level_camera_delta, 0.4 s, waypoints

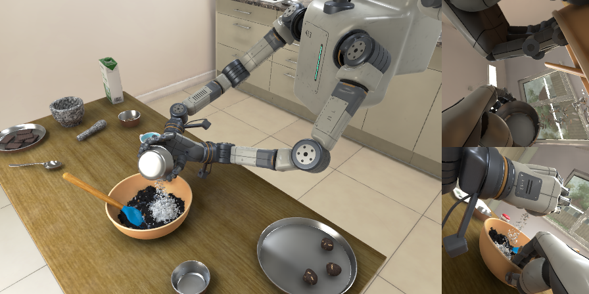R -157 664 779, -7 87 -50, -20 -50 -84, 3, tips 15 34 125, 21 52 126, 4 52 125, -12 51 122, -28 58 110. L -163 530 669, -48 -9 -87, 78 42 -47, 82, tips 15 1 124, 21 -96 125, 4 -96 125, -12 -90 121, -27 -91 108. Camera 732, 0 58 82, 100 -1 0

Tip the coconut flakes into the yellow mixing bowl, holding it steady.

R500500500500500500497t500505499i500499499m500500500r500499500l500498499 L501496504493501503486t500487501i500508501m500504500r500501500
